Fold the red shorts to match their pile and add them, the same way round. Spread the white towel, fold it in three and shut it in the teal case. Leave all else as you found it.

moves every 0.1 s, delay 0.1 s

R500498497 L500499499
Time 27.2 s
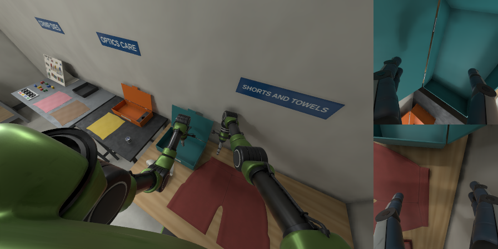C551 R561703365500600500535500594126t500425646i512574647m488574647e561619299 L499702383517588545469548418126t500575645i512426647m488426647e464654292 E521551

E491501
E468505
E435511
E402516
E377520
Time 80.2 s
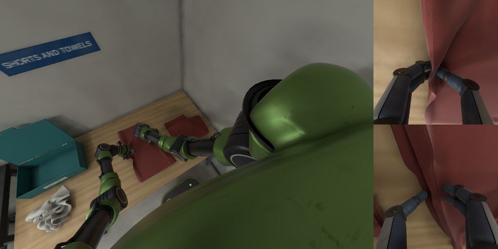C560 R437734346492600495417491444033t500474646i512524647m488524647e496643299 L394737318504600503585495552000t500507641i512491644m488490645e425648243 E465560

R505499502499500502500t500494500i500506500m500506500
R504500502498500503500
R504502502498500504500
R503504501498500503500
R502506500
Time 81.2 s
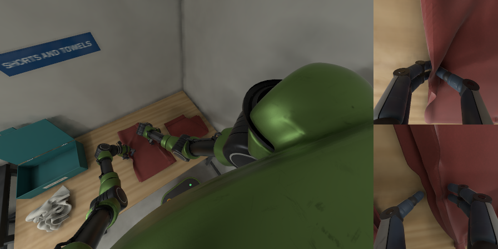C560 R439736347488599492418485445047t500467645i512531647m488531647e499644299 L394737318504600503585495552000t500507641i512491644m488490645e424648243 E465560

R500502499
R499501498t500505499i500496499m500496499
R498501498t500515497i500489498m500489498
R498501498499500501500t500519495i500486497m500486497
R498500498499500502500t500524492i500481495m500480495
R499499497499500502500t500518493i500484495m500483495
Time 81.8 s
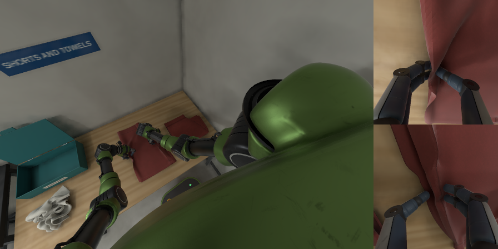C560 R438736346487599492418485445021t500482642i512521644m488521644e498644299 L394737318504600503585495552000t500507641i512491644m488490645e425648243 E465560

R499499497499500502500t500508498i500491498m500491498
R499499498498500502500t500500502i500497501m500496500
R499500498498500502500t500495504i500502502m500501502
R499499499498500502500t500490505i500507503m500507503
R499499499499500502500t500487505i500510503m500510503
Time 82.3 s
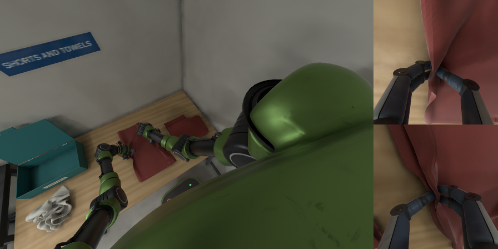C560 R437736346485598489418481445004t500490641i512512643m488511643e499644299 L394737318504600503585495552000t500507641i512491644m488490645e424648243 E465560

R500499499t500489504i500509503m500509503
Rt500491503
Rt500493502
Rt500493501m500501500
Rt500494501
Rt500501500i500498499m500498499
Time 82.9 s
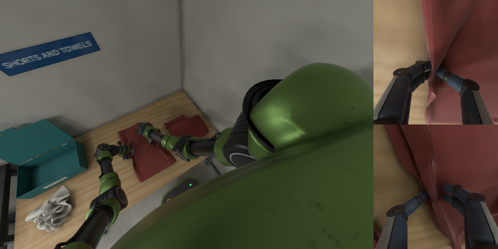C560 R437736346483598489419480445026t500478645i512521647m488521647e499645299 L394737318504600503585495552000t500507641i512491644m488490645e424648243 E465560

R500501499499500501500t500507498i500495498m500494498
R500502498t500504501i500495500m500496500
R498501498499500502500t500504499i500496499m500497499
R498500497499500503500t500510497i500491498m500492498
R498501497498500503500t500500501i500499501m500499501
R498501497498500503500t500508497i500494498m500494498
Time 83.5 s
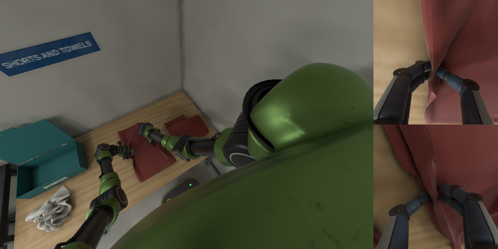C560 R436736345482598488419478446013t500485644i512515645m488515645e499645299 L394737318504600503585495552000t500507641i512491644m488490645e424648243 E465560

R498500498498500503500t500517492i500486495m500486495
R498500497t500525486i500480491m500479491
R497500497t500520489
Ri500485493
Ri500485493m500484493
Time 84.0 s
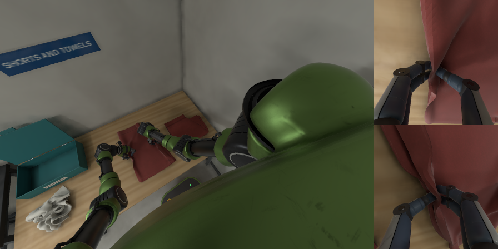C560 R435737344479597486420474446000t500495640i512507643m488508643e500645299 L394737318504600503585495552000t500507641i512491644m488490645e424648243 E465560

hold
R500500499t500518490
Ri500484493
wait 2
R501495499501500500500t500519489m500484492 L501496500501500501500
R501490499503500500500 L501491500502500501500
R501484499505500500500 L501484499503500502500
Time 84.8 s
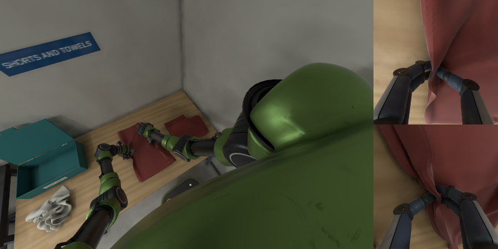C560 R434736344478597486420474446000t500495641i512507644m488507644e500645299 L394736318504600503585495552000t500507641i512491644m488490645e425648243 E465560

R501479498506500500500 L501478499504500502500
R501475498507501500500 L502475498505500503500t500481490
R501474498507501500500 L501473499506500503500
R501473499508501500500i500484492 L502474499505500503500
R501474499508500500500 L501474499505500503500i500519491
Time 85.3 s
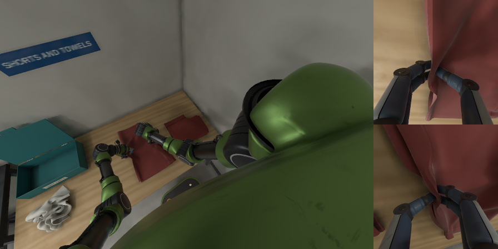C560 R434728343478597494419479445000t500495641i512507644m488507644e504648294 L394729318501600508585495552000t500506641i512491645m488491644e429651237 E465560

R500474499508500500500 L501474499505500504500m500518491
R501475498507500499500 L501474499505500503500
R501477498506500499500 L501477499505500503500
R501481498505500500500 L501481499504500502500
R501488499 L501488499
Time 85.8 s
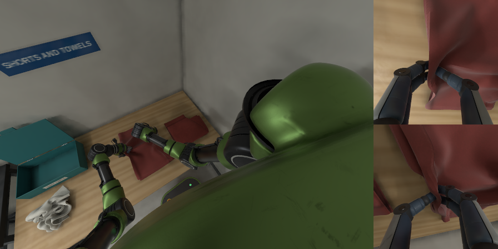C560 R434718343479598504419485443000t500495641i512507644m488507644e508650291 L394719318497599515585495552000t500506641i512491645m488491644e433654231 E465560

L501493499501500501500
R501497500501500500500
hold
hold
hold
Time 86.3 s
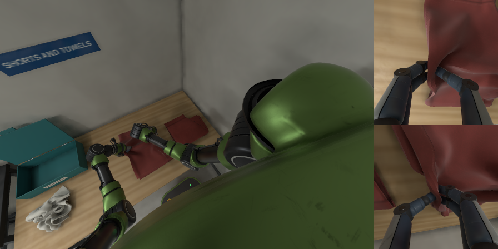C560 R434716343479598507419487443000t500495641i512507644m488508644e508651290 L394716317495598517585495552000t500506641i512491645m488491644e434654230 E465560

hold
hold
R502500500 L502499500
R502500501
hold
L501499500
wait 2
R501493499502500501500 L501494499502500501500
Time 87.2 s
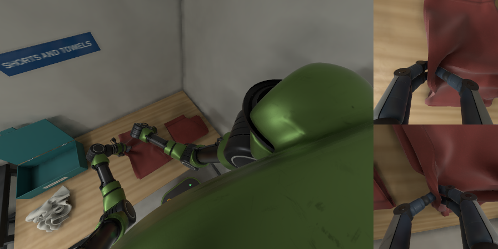C560 R435716344479598507419487443000t500495641i512507644m488508644e509651290 L394716318495598517585495552000t500506641i512491645m488491644e434654230 E465560

R502488499503500502500 L501488499503500502500
R502482499505500503500 L501483499504500503500
R502480499505500503500 L501479499505500504500
R502477499506500504500 L502476499506500504500
R502475499507500504500 L502475499507500504500
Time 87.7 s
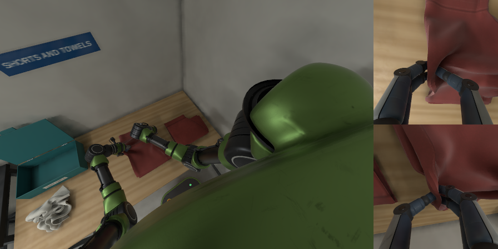C560 R435711344476597511420487442000t500495641i512507644m488508644e511652288 L394711318493597521585495552000t500506641i512491645m488491644e436655228 E465560

R502472499508500505500 L501472500508500504500
R502471499508500505500 L501471499508500505500
R502468500509501505500 L501468499509500506500
R503467501509501506500 L502466500509500506500
R503465501510500506500 L502464500510500506500
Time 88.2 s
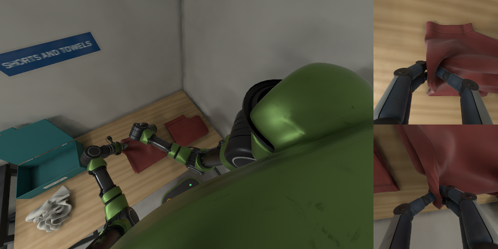C560 R435700344470593521420488441000t500495641i512507644m488508644e515654285 L394700318487594531586495551000t500506641i512491645m488491644e439656223 E465560

R503463501510500507500 L502462501511500507500
R504459503511500507500 L503459502511500507500
R505455505511500507500 L504456504511500507500
R508452508511500506500 L507452507510500506500
R510450511510500506500 L509450511510500506500
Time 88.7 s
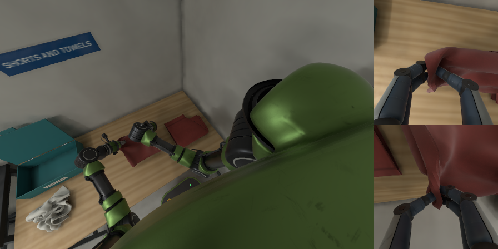C560 R436685346462586534421489439000t500495641i512507644m488507644e520655282 L395685319478587545586496551000t500506641i512491645m488491644e443657218 E465560

R512451514510500506500 L512450514511500507500
R514454517511500507500 L513454517511500507500
R516463519511500506500 L515462518510500506500
R517471521510500506500 L516471520509500506500
R518480523507500504500 L518479523507500504500
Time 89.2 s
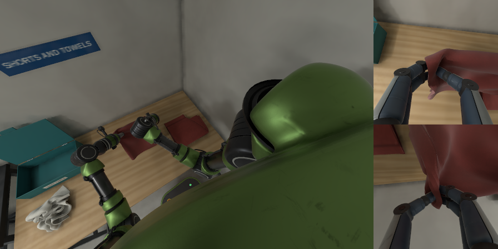C560 R440666352455577546422491438000t500495641i512507644m488508644e523656281 L399666325471577556586496550000t500506641i512491645m488491644e443657218 E465560

R520485526 L520486526
R522489530503501502500 L521489530
R524491533 L524491533502500501500
R527493536 L526492536
R529493539 L529493538
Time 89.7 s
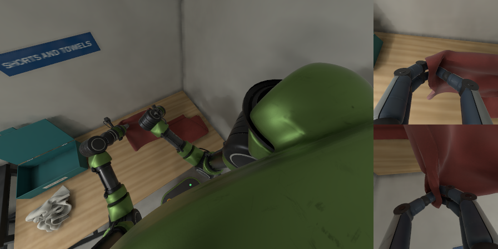C560 R447660363452572550422492437000t500495641i512507644m488508644e526656282 L406660337468573561587496550000t500506641i512491645m488491644e442656223 E465560

R531493540 L530493540
R532494542502500500500 L531494542501501501500t500481489
R532495542 L532495542
R532496542502500501500 L532496542
R531496541 L532496541502500500500
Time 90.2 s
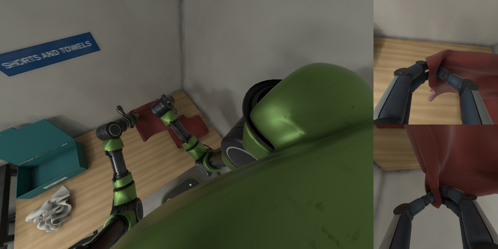C560 R459658380452571551422493437000t500495641i512507644m488508644e527656285 L418658353467572561587497550000t500506641i512491645m488491644e442654234 E465560

R531497540 L531497540
R530498539 L530498538
R529499538 L529498537
R528499536 L528499536
R528500535 L527500534
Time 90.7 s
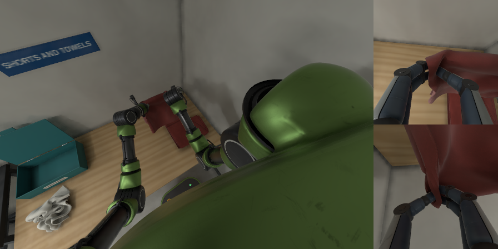C560 R471657396451570552423492437000t500495641i512507644m488507644e527655291 L430657370467571562587496550000t500506641i512491645m488491644e443650246 E465560

R527501533 L527501532
R526501531 L525501531
R524502529 L524501529
R522501527 L522501527
R521502525 L521502525
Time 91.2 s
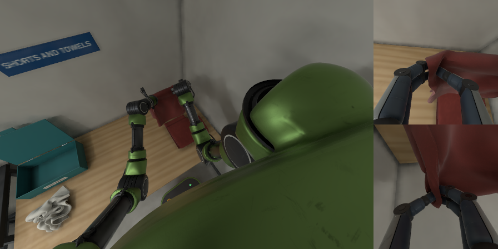C560 R482658410451570552423492437000t500495641i512507644m488507644e527653298 L440658384467571562587496550000t500506641i512491645m488491644e446645257 E465560

R520502523 L520502523
R518502521 L518502521
R517502519 L516502519
R516501518 L515502517
R514501516 L514502516
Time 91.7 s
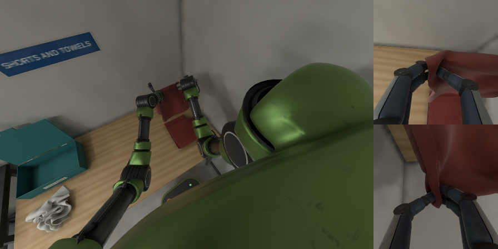C561 R489660420451570552423492437000t500495641i512507644m488507644e528652304 L448660394467571562587496550000t500506641i512491645m488491644e449639265 E465560

R513501514 L512502513
R511501512 L511501511
L508500507
R504499503
hold
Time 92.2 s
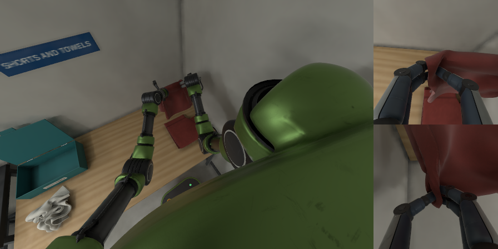C561 R494661426451570552423492437000t500495641i512507644m488507644e529650308 L453661400467571562587496550000t500506641i512491645m488491644e451635270 E465560

hold
hold
hold
L499499498
R499498498 L498498497
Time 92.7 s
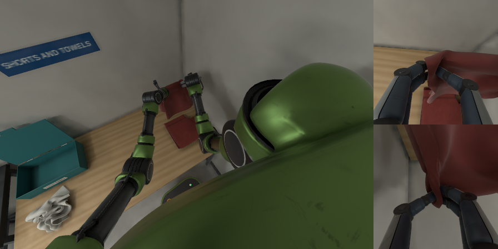C561 R495661427451570552423492437000t500495641i512507644m488507644e529650308 L454661400467571563587496550000t500506641i512491645m488491644e452635271 E465560

hold
hold
L499499498500500501500
hold
L500499498
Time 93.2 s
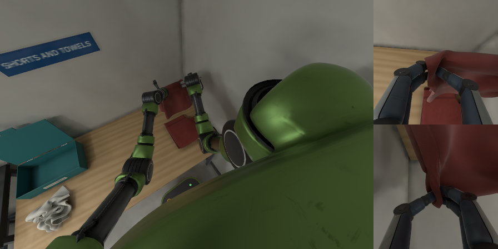C561 R495661427451570552422492437000t500495641i512507644m488507644e529650308 L453661400467571563587496550000t500506641i512491645m488491644e451635271 E465560

R500499498
hold
hold
hold
hold
hold
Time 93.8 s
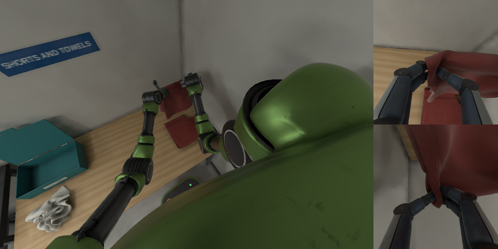C561 R494661427451570552423492437000t500495641i512507644m488507644e529650308 L453661400467571562587497550000t500506641i512491645m488491644e451635271 E465560

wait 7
R498499501502500501500 L497499501502500501500
R495501505503500502500 L495501505503500501500
R493503509504500503500 L493503509505500502500
R491505512506500503500 L491505512506500503500
R490508514507500504500 L490508513507500504500
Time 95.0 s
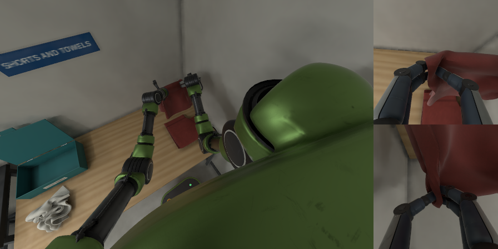C560 R493662429450568553423493437000t500495641i512507644m488507644e529650308 L452661402466569564587496550000t500506641i512491645m488491644e451635271 E465560

R490511514508500505500 L490511514508500505500
R491514513509500506500 L491514513509500506500
R492516511510500506500 L492517511509500506500
R494518508510501506500 L493519508510500506500
R495520505510501506500 L495521505510500506500
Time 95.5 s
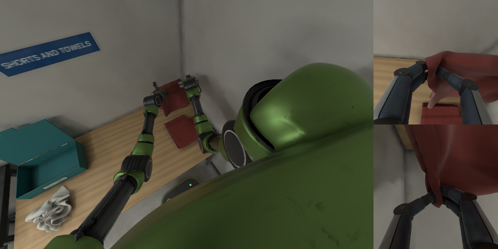C561 R489667435446558560423494436000t500495641i512507644m488507644e529650308 L448666408462559571587497549000t500506641i512491645m488492644e451633273 E465560

R497525501508500505500 L497525501508500505500
R499529499506500503500 L499528499506500504500
R501530497505500502500 L500530497504500503500
R502529495503500502500 L501529495503500502500
R504522491 L504522490
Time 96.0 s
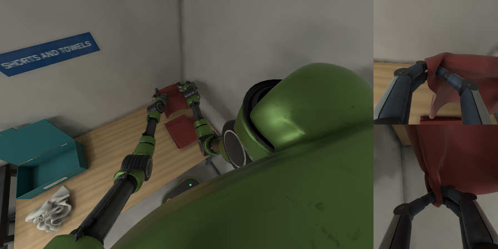C561 R488677437443549566423496436000t500495641i512507644m488507644e530651305 L447677410458549577587498549000t500506641i512491645m488492644e451632274 E465560

R507514486500500500500 L507513485
R512506478 L512506477499500499500
R516502472499500499500 L516502471
R519502468498500499500 L519501467498500499500
R519502467498500498500 L519501466498500499500
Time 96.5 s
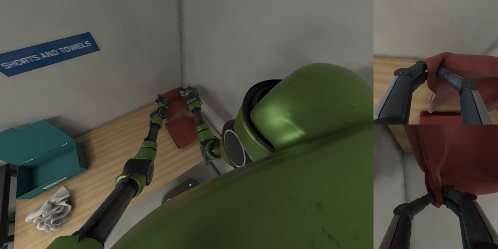C561 R492684431442548566423496436000t500495641i512507644m488507644e532653298 L450684405458549577587498549000t500506641i512491645m488492644e452637268 E465560

R519502469498500498500 L518502468498499498500
R518502470497500498500 L517502470497499498500
R516501472 L516502472497500498500
R515501473497500498500 L515501473497500498500
R514501475 L514501475
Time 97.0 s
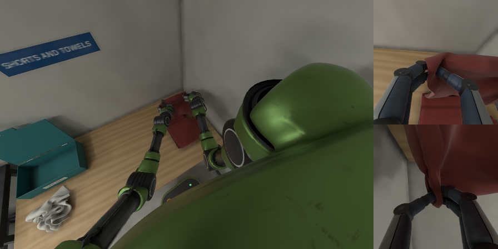C560 R499685419444552564423496436000t500495641i512507644m488507644e535656287 L458685393459552575587497549000t500506641i512491645m488492644e454645257 E465560

R513501478498500499500 L513501477498500499500
R511501481498500499500 L511501481498500499500
R508500485498500499500 L508500485
R505499490 L505500489
hold
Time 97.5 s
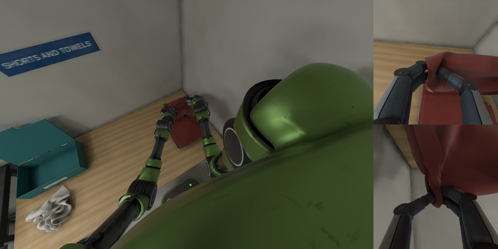C560 R504686411445555563423495436000t500495641i512507644m488507644e537657280 L463686385461555573587497549000t500506641i512491645m488492644e455648250 E465560

hold
hold
hold
hold
hold
